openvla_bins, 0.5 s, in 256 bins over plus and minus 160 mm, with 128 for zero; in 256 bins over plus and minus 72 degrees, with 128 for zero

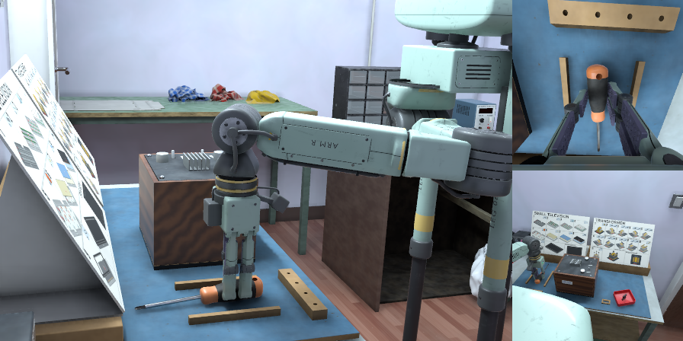R -36 175 973, -4 97 23, 33 23 -91, 32. Base. Camera 441, 4 -97 -24

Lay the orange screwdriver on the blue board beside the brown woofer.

128 117 127 128 128 128 0 128 128 128
